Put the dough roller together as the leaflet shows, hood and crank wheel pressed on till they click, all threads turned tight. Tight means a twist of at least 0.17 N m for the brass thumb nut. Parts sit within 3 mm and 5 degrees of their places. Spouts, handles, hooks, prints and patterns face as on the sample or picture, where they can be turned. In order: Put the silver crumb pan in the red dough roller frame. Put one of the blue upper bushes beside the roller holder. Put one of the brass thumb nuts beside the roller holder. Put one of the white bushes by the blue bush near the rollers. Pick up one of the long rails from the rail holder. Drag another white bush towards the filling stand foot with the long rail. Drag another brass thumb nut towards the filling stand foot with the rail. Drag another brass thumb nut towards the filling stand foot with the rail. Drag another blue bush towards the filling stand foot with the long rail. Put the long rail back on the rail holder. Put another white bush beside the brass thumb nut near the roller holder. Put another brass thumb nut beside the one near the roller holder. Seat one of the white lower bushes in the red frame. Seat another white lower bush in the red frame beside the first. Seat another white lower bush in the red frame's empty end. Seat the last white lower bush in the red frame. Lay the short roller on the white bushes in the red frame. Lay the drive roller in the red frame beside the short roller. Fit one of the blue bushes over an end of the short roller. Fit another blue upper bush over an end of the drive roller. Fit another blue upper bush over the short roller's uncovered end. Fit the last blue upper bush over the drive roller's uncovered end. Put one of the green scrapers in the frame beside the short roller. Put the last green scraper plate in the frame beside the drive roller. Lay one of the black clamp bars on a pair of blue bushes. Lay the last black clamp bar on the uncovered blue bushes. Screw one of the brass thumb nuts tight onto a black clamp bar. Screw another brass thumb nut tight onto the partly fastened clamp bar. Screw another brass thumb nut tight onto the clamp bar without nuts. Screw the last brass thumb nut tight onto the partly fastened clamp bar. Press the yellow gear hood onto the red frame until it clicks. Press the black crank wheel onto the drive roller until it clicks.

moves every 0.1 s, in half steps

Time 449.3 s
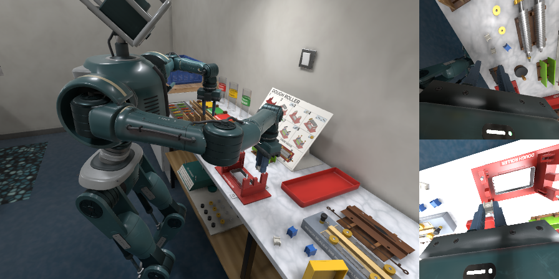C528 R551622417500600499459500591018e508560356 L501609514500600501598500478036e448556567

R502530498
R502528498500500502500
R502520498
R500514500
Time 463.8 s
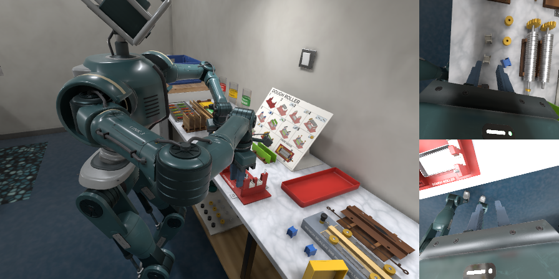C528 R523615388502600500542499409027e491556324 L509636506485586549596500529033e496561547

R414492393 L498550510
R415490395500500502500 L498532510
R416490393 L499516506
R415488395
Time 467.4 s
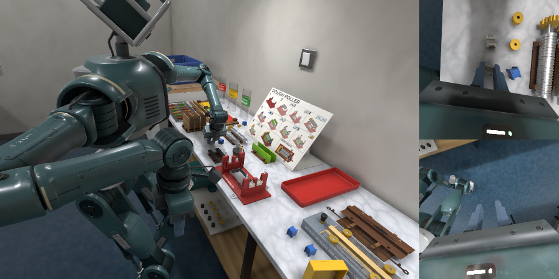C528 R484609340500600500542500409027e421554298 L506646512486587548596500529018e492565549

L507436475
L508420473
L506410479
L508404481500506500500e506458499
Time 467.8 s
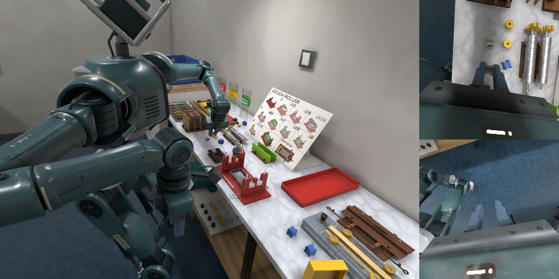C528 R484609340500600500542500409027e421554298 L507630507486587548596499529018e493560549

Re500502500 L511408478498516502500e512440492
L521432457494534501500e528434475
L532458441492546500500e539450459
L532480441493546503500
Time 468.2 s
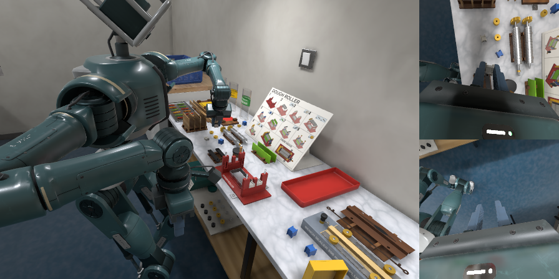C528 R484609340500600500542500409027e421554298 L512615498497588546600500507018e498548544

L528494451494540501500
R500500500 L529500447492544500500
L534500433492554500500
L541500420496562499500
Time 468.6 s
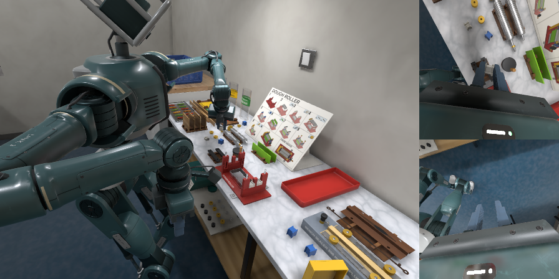C528 R484609340500600500542500409027e421554298 L518614486511591541596501473018e505547536

L544502415499566496500
L543500421501564496500
L536500432503556495500e526488452
L530500443503546495500e521486459
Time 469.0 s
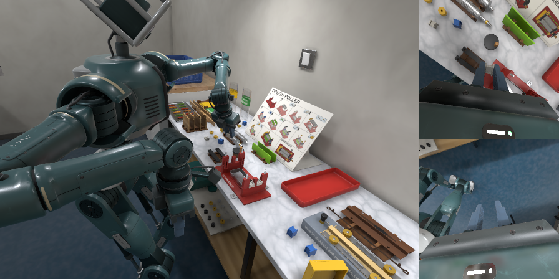C528 R484609340500600500542500409027e421554298 L527614470530590532575499434018e512545525

L527502448503540495500
L530508443505546495500
L534516435507550493500
L524522452505538495500
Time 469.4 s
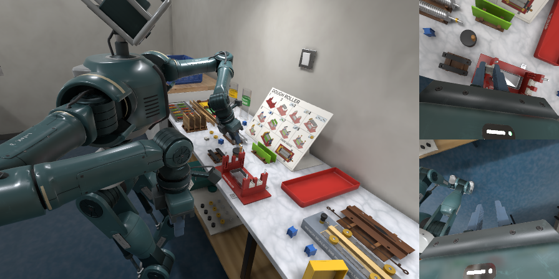C528 R484609340500600500542500409027e421554298 L533616458543587524549500413018e516545516

L513524476501520496500
L504514493
hold
hold
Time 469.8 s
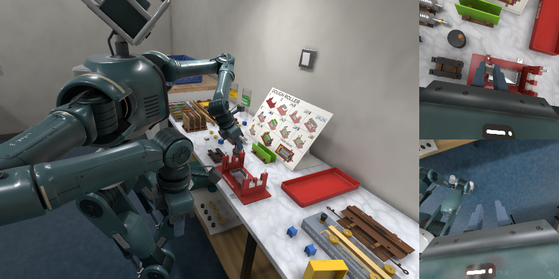C528 R484609340500600500542500409027e421554298 L535619454546586520541500409018e517546513

hold
L500502502
hold
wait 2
L500506502
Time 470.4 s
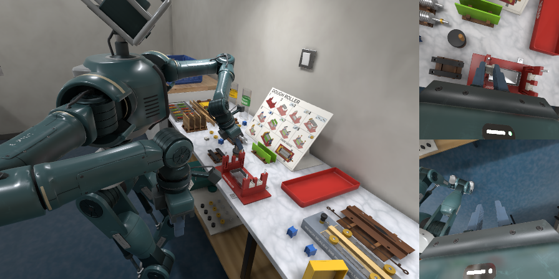C528 R484609340500600500542500409027e421554298 L535619454546586520541500409018e517546514

L499514504
L501524506
L501530506
L499526504
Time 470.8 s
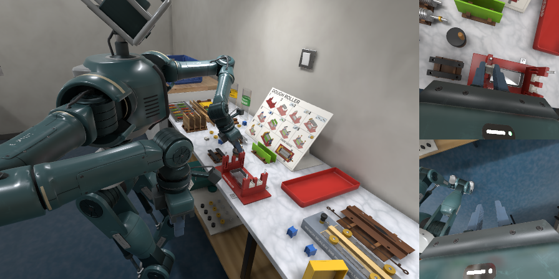C528 R484609340500600500542500409027e421554298 L535624455546586520541500409018e517549514

L500520500
L500514500
L500512500
hold
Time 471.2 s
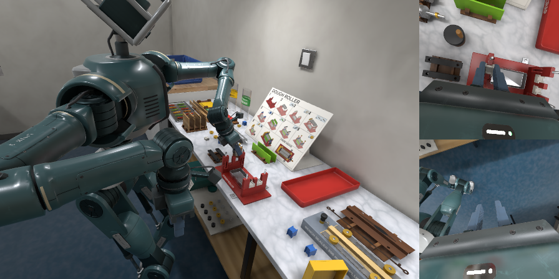C528 R484609340500600500542500409027e421554298 L535627455546586520541499409018e518551513

L500504502502498502500
hold
hold
L500510502500500500500
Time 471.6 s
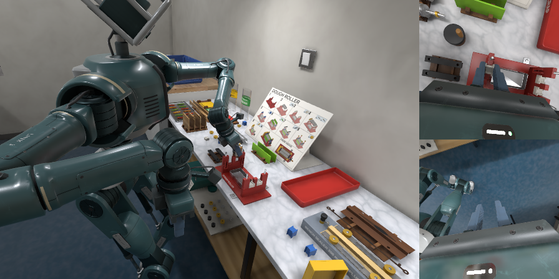C528 R484609340500600500542500409027e421554298 L535627455545587521541500409018e518551513

L500520502
L500530502
L500536502
L498532502
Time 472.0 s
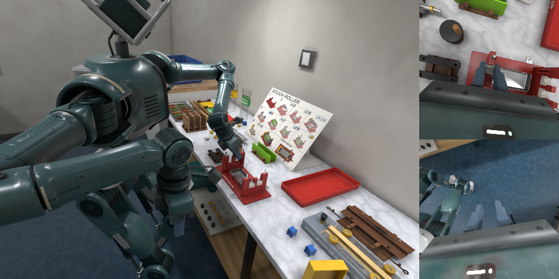C528 R484609340500600500542500409027e421554298 L535633455546587520541500409018e518554512

L498524502
L500514502
hold
hold
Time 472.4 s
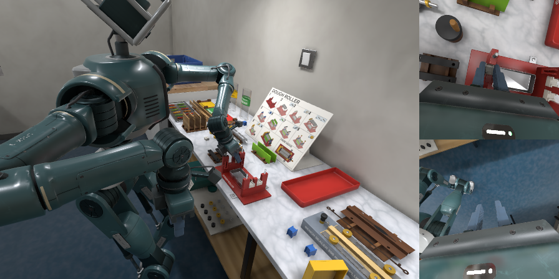C528 R484609340500600500542500409027e421554298 L535636455546587520541500409018e518556512

L500502502500500500510
L500502502500500500509
hold
hold
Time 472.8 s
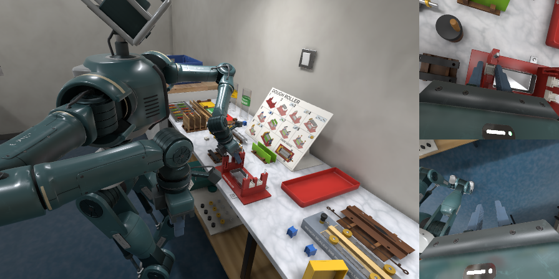C528 R484609340500600500542500409027e421554298 L535636456546587520541500409027e518556512

L500492500
L500480500
L500458498
L500434498
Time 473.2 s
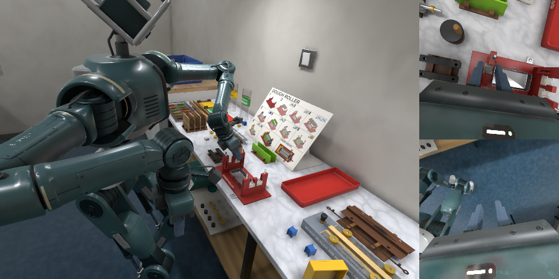C528 R484609340500600500542500409027e421554298 L535630455546587520541500409027e518554513

L500426500
L500438500
L496456507500494502500
L492470521499484504500
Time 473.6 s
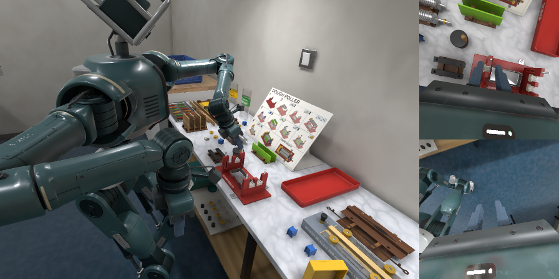C528 R484609340500600500542500409027e421554298 L534618457544587521544500410027e517547515

L481482545495468505506
L467490571493448507500
L459496590490434508500e468500569
L457500593490430510500
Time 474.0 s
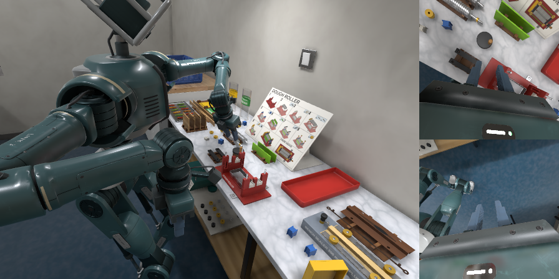C528 R484609340500600500542500409027e421554298 L527616472530591530575498434033e512546525

L456500595492428509500
L454502595494428507500
L454502597499426506500
L454500595503428505500
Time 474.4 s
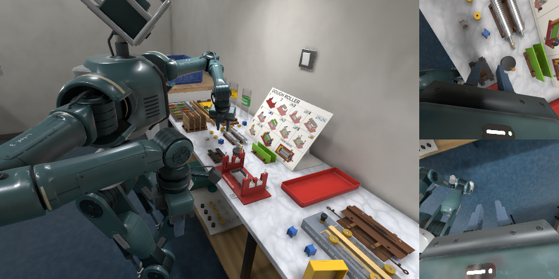C528 R484609340500600500542500409027e421554298 L518616492507593537598500481033e501548542

L454498595507428504500
L454500595512428502500
L457508593514428503500
L459520590516432503500
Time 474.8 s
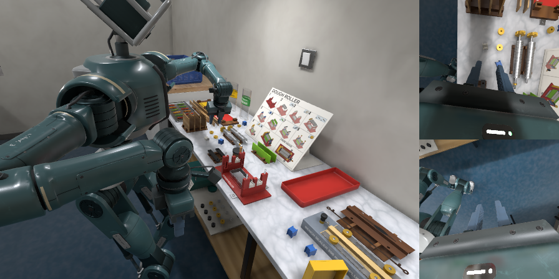C528 R484609340500600500542500409027e421554298 L508617512484589542594501533033e487551554

L465534572514444503500
L476550548510464502500e473510513
L489556524504480501500
L498552508
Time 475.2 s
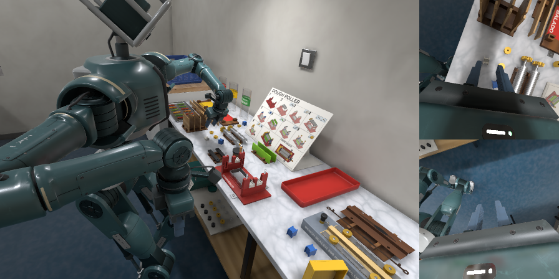C528 R484609340500600500542500409027e421555298 L504627521472587542583500555033e481554558

L499556504
L497568505
L494564509
L494548509
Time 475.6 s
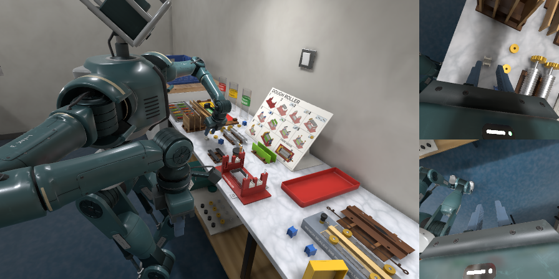C528 R484609340500600500542500409027e421555298 L503640522472587542583500555033e483558556

L494528507
hold
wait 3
L500500500
hold
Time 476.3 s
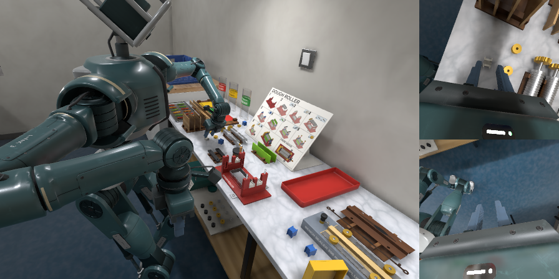C528 R484609340500600500542500409027e421555298 L502642523473587542584500555033e483559556

hold
L494506501
L489512504
L486518507502502500500
L487522512
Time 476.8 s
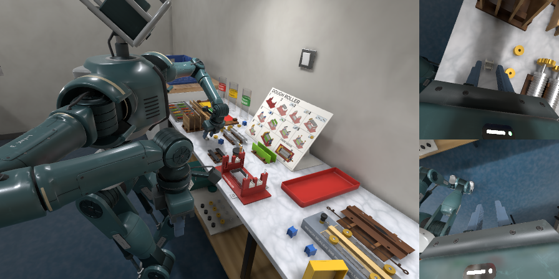C528 R484609340500600500542500409027e421555298 L500644524473587542584500555033e482560557

L492522511
L494520509
L497510505
hold
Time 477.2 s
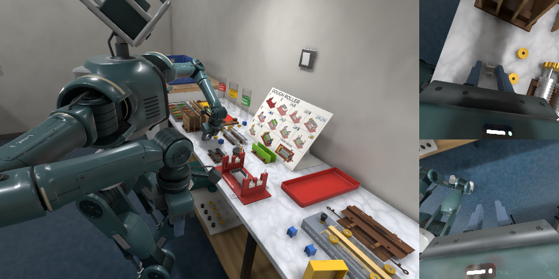C528 R484609340500600500542500409027e421555298 L499648525473586543584500554033e482561557

L500500500
L500500500498500500467
hold
L500500500500500500500
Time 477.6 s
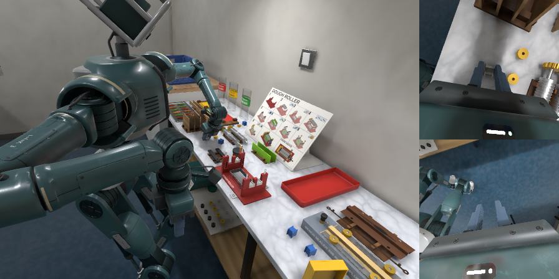C528 R484609340500600500542500409027e421555298 L499648526473587542584500554020e481561557

hold
hold
hold
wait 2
L502490498
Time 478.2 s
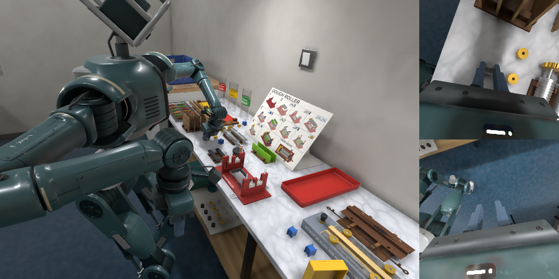C528 R484609340500600500542500409027e421555298 L499648526473586542584500554018e481561557

L503474495
L509454487
L513440478e507480497
L515424477e507474497
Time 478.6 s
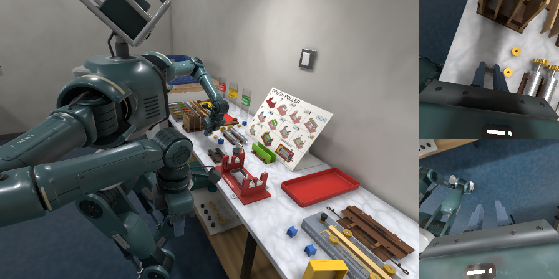C528 R484609340500600500542500409027e421554298 L501638522473587542584500554018e481558557

L512414480
L508410483500496500500
L506410479498490500500
L513426456496474497500
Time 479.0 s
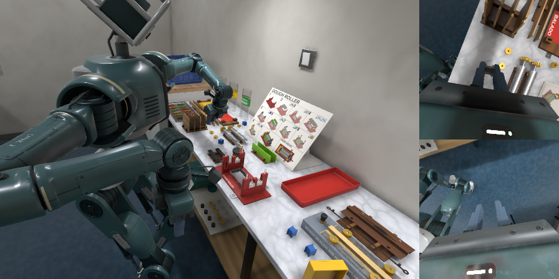C528 R484609340500600500542500409027e421554298 L503619518472587540581499559018e480553558

L523450429497456495500
L532476404495444493500e566482456
L536492391493436493500
L538498385493432493500
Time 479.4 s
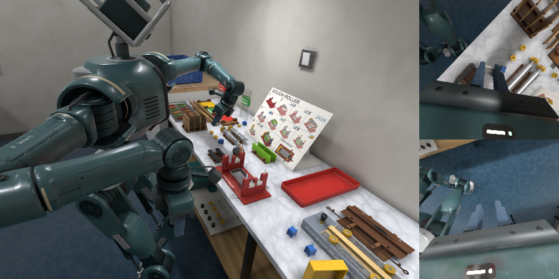C528 R484609340500600500542500409027e421555298 L510614497463590523550498586018e492550550

L538502383493430496500
L538502383494430499500
L538502383497430504500
L538500383498432508500e549504441
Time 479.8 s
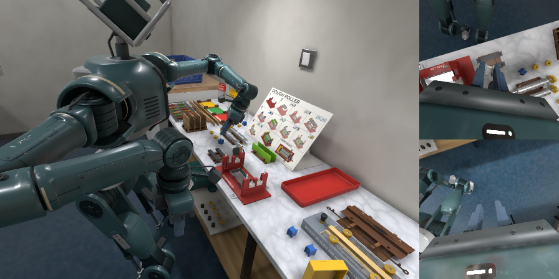C528 R484609340500600500542500409027e421555298 L518614473456590501502500600018e504551538

L538502385498434510500e542506443
L535510399498440508500e532510451
L529520416498448508500e524514460
L521524447499466506500e515516475
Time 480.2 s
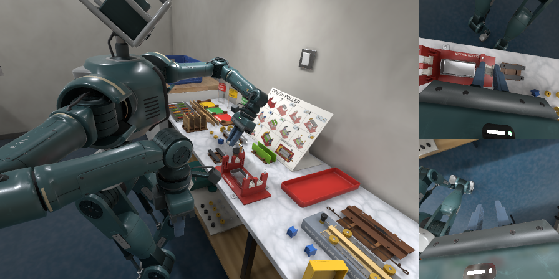C528 R484609340500600500542500409027e421555298 L524617453454587482463499593018e512553527

L511524474498484502500
L504518493
hold
L500502502500500500500
hold
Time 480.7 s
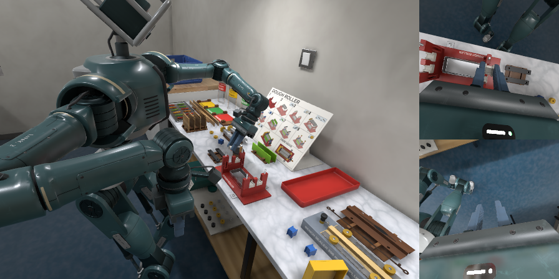C528 R484609340500600500542500409027e421554298 L525620451455587479459500591018e513555525

hold
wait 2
L496512497
L493524494502500500500
L493530494
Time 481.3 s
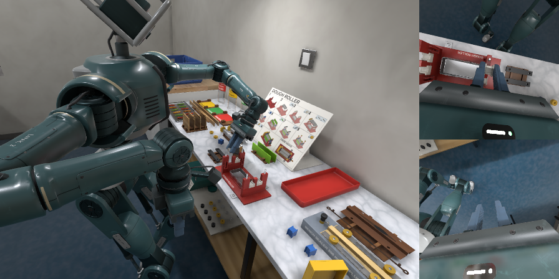C528 R484609340500600500542500409027e421554298 L524623451454587480459499591018e513556525

L496528497
L498524498
L500520498
L500512500
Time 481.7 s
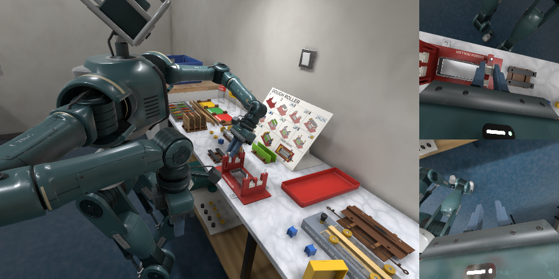C528 R484609340500600500542500409027e421554298 L524627450454587480459499591018e513558524

hold
L498500500500498502500
R500500500
hold
hold
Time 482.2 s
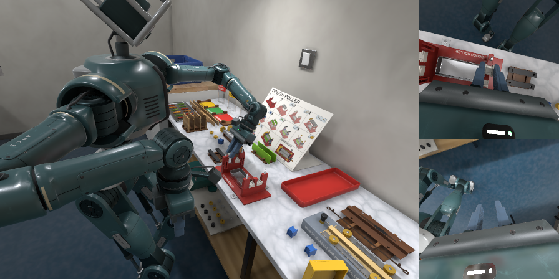C528 R484609340500600500542500409027e421554298 L524628451454587480458499591018e513559524

L498508500
L498520500
L500532500
L500536500
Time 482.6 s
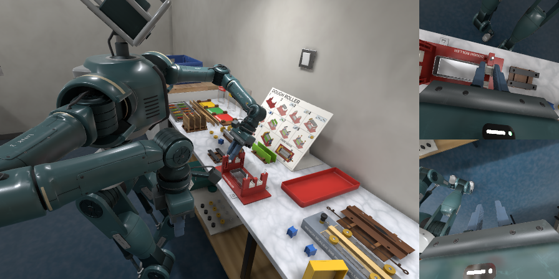C528 R484609340500600500542500409027e421554298 L524631451454587480459499591018e513560523

L500532500
L500524500
hold
hold
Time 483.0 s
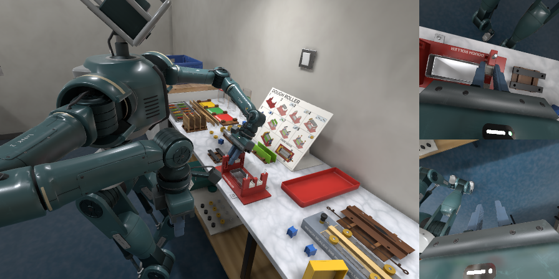C528 R484609340500600500542500409027e421554298 L524636451454586480459499591018e514563522

L500502500
hold
L500502500500500500510
L500502500500500500509
hold
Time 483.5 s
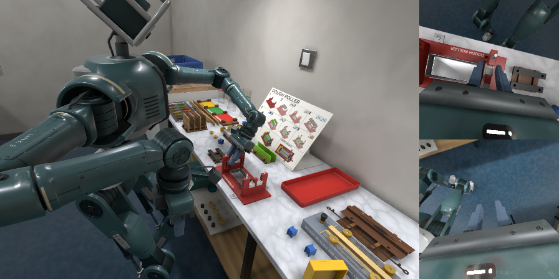C528 R484609340500600500542500409027e421554298 L524636451454586480459499591027e514563522

hold
L500498498
L500488500
L500472500
L500450500
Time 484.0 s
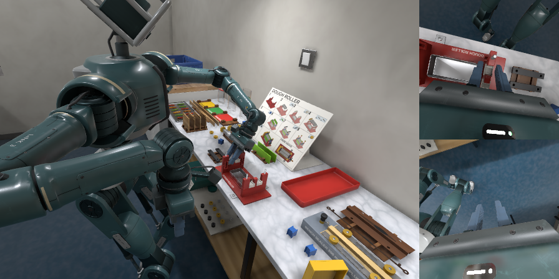C528 R484609340500600500542500409027e421554298 L524634451454586480459499591027e513562523

L500432500
L500430500
L500436502500502500500
L501454504500504500500
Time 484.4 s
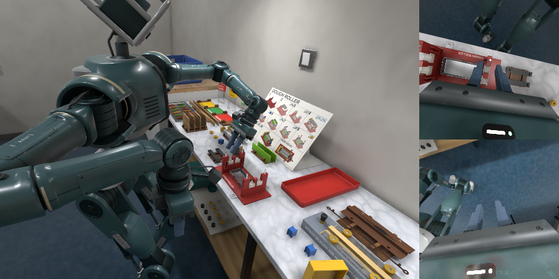C528 R484609340500600500542500409027e421554298 L524620451454587480459499591027e513555525

L503468513498506498537
L509480538496518491500
L516486564491534484500
L522492592488546477500e467488551
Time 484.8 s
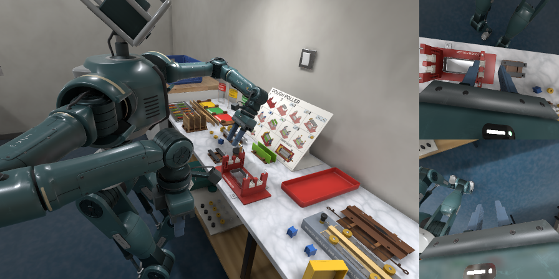C528 R484609340500600500542500409027e421554298 L526615458457589483472505596047e510553530

L527498608487554473500e457490561
L529502616487560473500e448492565
L531502619489562473500
L531502619491562474500
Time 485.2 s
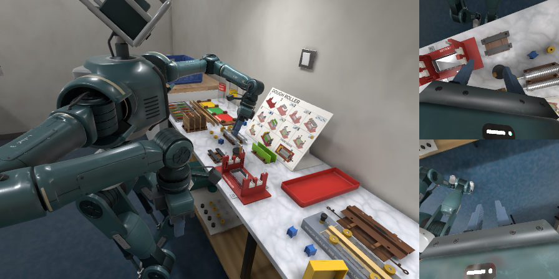C528 R484609340500600500542500409027e421555298 L532615482469595490515515598064e500551543

L531500617491564474500
L531502619495564474500
L531502617497564477500
L531502617498566477500
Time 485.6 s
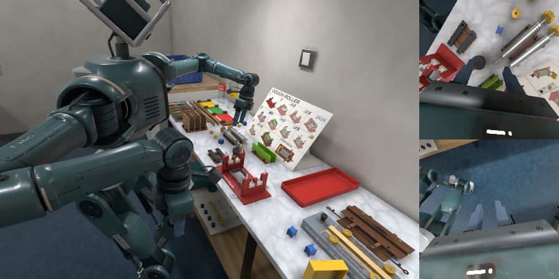C528 R484609340500600500542500409027e421555298 L538615506483599496559514580064e488552553

L530506614500564478500e447498532
L526522601502558480500
L523542586502548482500
L515562558502534488500
